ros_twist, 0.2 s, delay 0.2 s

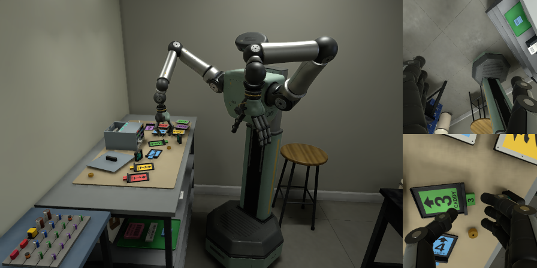R 389 -390 75, -9 4 -100, -90 42 10, 41, tips 0 -28 145, 23 25 146, 0 31 147, -23 25 146. L 494 342 330, 0 0 -100, 0 -100 0, 126, tips 0 76 145, 23 -74 147, 0 -74 147, -23 -74 147. Base. Camera 1251 908 718, -62 -68 -39, -75 66 2

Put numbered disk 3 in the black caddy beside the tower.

right_twist: {linear: {x: 0.002, y: 0.000, z: -0.001}, angular: {x: 0.00, y: 0.00, z: 0.00}}
right_gripper: {position: 0.076}
right_thumb: {thumb_x: 0.000, thumb_y: -0.035, thumb_z: 0.000}
right_index: {index_x: 0.000, index_y: 0.035, index_z: -0.003}
right_middle: {middle_x: 0.000, middle_y: 0.031, middle_z: 0.000}
right_ring: {ring_x: 0.000, ring_y: 0.035, ring_z: -0.003}
left_twist: {linear: {x: 0.002, y: 0.000, z: -0.001}, angular: {x: 0.00, y: 0.00, z: 0.00}}
left_gripper: {position: 0.126}
left_thumb: {thumb_x: 0.000, thumb_y: 0.000, thumb_z: 0.000}
left_index: {index_x: 0.000, index_y: 0.000, index_z: 0.000}
left_middle: {middle_x: 0.000, middle_y: 0.000, middle_z: 0.000}
left_ring: {ring_x: 0.000, ring_y: 0.000, ring_z: 0.000}
cmd_vel: {linear: {x: 0.000, y: 0.000}, angular: {z: 0.00}}
